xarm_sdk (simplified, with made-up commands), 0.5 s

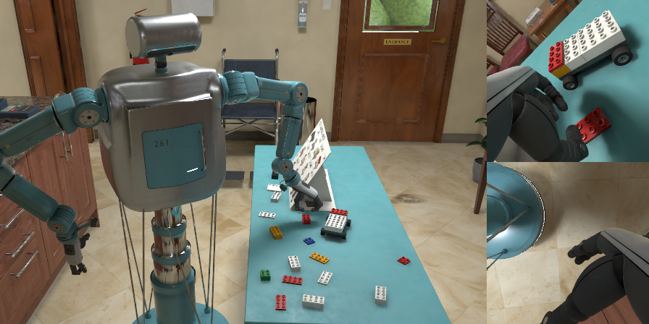R -3 -303 767, -73 41 -55, 45 -33 -83, 96, tips 15 -12 123, 21 106 124, 4 106 125. L 99 540 756, 0 0 -100, -47 -89 0, 14, tips 17 -27 106, 17 -68 107, 6 -43 74. Base. Camera 1469 -447 1707, -82 42 -40, 46 89 0
right.set_servo_cartesian([-3.3, -302.8, 766.6, -123.5, 3.2, 58.6])
right.set_gripper_position(850)
right.move_thumb(15.0, -12.1, 123.0)
right.move_index(21.2, 105.7, 124.2)
right.move_middle(4.1, 106.4, 125.3)
left.set_servo_cartesian([99.4, 540.0, 755.8, 180.0, 0.1, -27.7])
left.set_gripper_position(121)
left.move_thumb(17.4, -26.9, 105.9)
left.move_index(17.3, -67.9, 107.3)
left.move_middle(6.5, -43.3, 74.2)
base.move(0.0, 0.0, 0.0)

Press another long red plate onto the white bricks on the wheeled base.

right.move_thumb(15.0, -12.0, 123.1)
right.move_index(21.2, 105.6, 124.3)
right.move_middle(4.0, 106.3, 125.3)
left.set_servo_cartesian([99.1, 537.5, 744.0, 179.9, -0.3, -29.7])
left.set_gripper_position(120)
left.move_thumb(16.8, -26.6, 106.2)
left.move_index(17.1, -67.5, 107.2)
left.move_middle(6.5, -43.3, 74.4)
